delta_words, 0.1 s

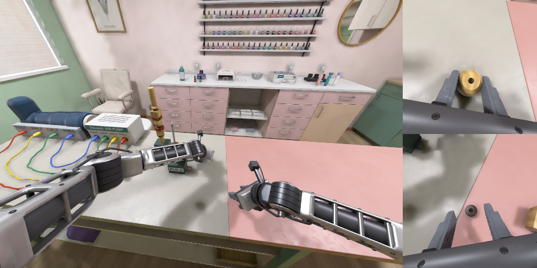R 137 474 286, -29 79 54, 88 0 47, 47. L 22 504 516, 23 75 63, 94 0 -34, 36. Base. Head 6 36. Camera 525, 0 58 81, 100 0 0

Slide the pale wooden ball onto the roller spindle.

R right 0 L up 18 tipaway 0 close 10 B500500500
